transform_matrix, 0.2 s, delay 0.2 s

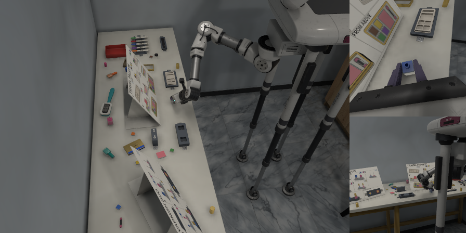R 707 -67 35, 36 -63 -68, -86 -51 1, 30. Base. Camera 827 1216 1271, -6 -67 -74, -100 8 1
matrix: 0.352 -0.862 0.365 0.707 -0.587 -0.507 -0.632 -0.067 0.729 0.008 -0.684 0.035; gripper: 0.030
base: 0.000 0.000 0.000

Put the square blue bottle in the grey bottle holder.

matrix: 0.373 -0.843 0.387 0.706 -0.574 -0.537 -0.618 -0.056 0.729 0.008 -0.684 0.066; gripper: 0.000
